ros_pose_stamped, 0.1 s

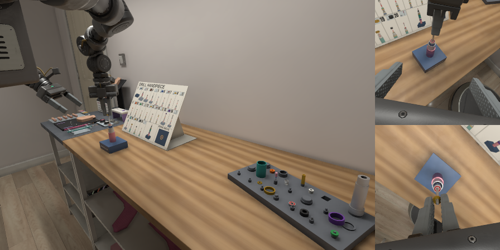R 587 -7 172, 0 0 -100, 30 -95 0, 12. L 542 130 210, 13 -72 -68, -98 -18 0, 110. Camera -221 -543 390, 93 21 -31, 20 -98 -5
right_pose: {position: {x: 0.5868, y: -0.0065, z: 0.1720}, orientation: {x: 0.988, y: 0.153, z: -0.001, w: 0.002}}
right_gripper: {position: 0.0125}
left_pose: {position: {x: 0.5418, y: 0.1298, z: 0.2104}, orientation: {x: 0.703, y: -0.587, z: 0.310, w: 0.257}}
left_gripper: {position: 0.1100}

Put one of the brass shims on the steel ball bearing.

right_pose: {position: {x: 0.5870, y: -0.0064, z: 0.1456}, orientation: {x: 0.988, y: 0.152, z: -0.001, w: 0.002}}
right_gripper: {position: 0.0095}
left_pose: {position: {x: 0.5419, y: 0.1297, z: 0.2103}, orientation: {x: 0.703, y: -0.587, z: 0.310, w: 0.257}}
